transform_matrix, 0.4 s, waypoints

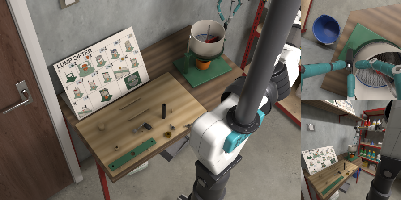R 514 -657 292, 3 0 -100, 22 98 0, 20, tips 0 -17 198, 13 8 199, -14 8 199. Base. Camera -273 545 1543, 44 -40 -81, -67 -74 0
matrix: -0.976 0.218 0.029 0.514 0.217 0.976 -0.005 -0.657 -0.029 0.002 -1.000 0.292; gripper: 0.020; thumb: 0.000 -0.017 0.198; index: 0.013 0.008 0.199; middle: -0.014 0.008 0.199
base: 0.000 0.000 0.000

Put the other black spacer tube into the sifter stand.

matrix: -0.912 0.365 0.186 0.500 0.345 0.930 -0.129 -0.573 -0.220 -0.053 -0.974 0.333; gripper: 0.029; thumb: 0.000 -0.020 0.199; index: 0.018 0.010 0.199; middle: -0.018 0.011 0.199
base: 0.000 -0.001 0.000
